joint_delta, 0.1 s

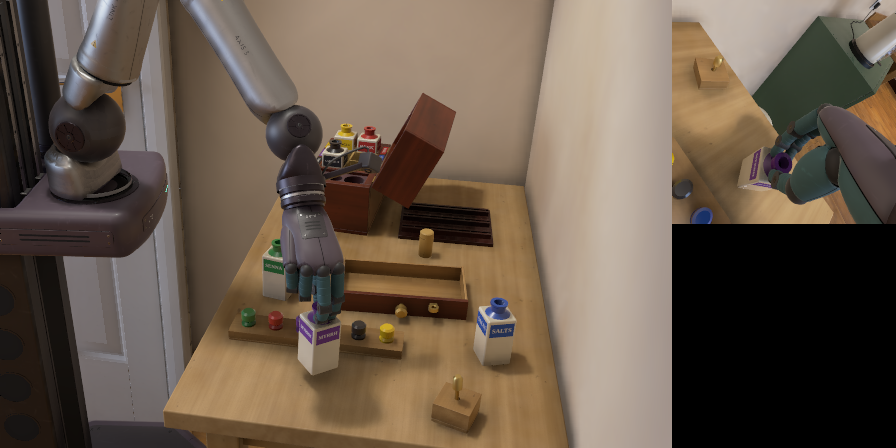R joints 13 25 -18 113 -50 24 90, 441 -283 114, 0 0 -100, 27 -96 0, 13, tips 15 30 124, 24 57 126, 6 61 125, -10 42 56, -22 41 51. Torso joints 665. Base. Camera 443 -1123 667, 1 89 -45, 100 0 3

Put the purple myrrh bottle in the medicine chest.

R484460511509510532486487t502519494i498491497m500492497r499500500l501499500 B500500500
